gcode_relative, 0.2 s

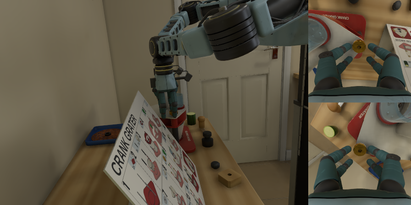R 449 -166 157, 0 0 -100, 66 75 0, 36, tips 19 -26 131, 19 26 131, -19 26 131, -19 -25 131. L 456 37 156, 0 0 -100, -8 100 0, 36, tips 19 26 131, 19 -26 131, -19 -26 131, -19 25 131. Base. Camera 480 814 414, 2 -96 -27, -99 0 -10

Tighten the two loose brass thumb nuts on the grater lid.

T1 G91 G1 X0.0 Y0.4 Z-0.7 A0.0 B0.0 C0.0 S31.5
T1 M100 (thumb) 0.0 2.4 0.0
T1 M100 (index) 0.0 -5.7 0.0
T1 M100 (middle) 0.0 -5.1 0.0
T1 M100 (ring) 0.0 2.0 -0.1
T2 G91 G1 X-0.1 Y-0.3 Z0.1 A0.0 B0.0 C0.0 S30.6
T2 M100 (thumb) 0.0 -5.2 0.0
T2 M100 (index) 0.0 5.2 0.0
T2 M100 (middle) 0.0 2.6 0.0
T2 M100 (ring) 0.0 -2.0 -0.1
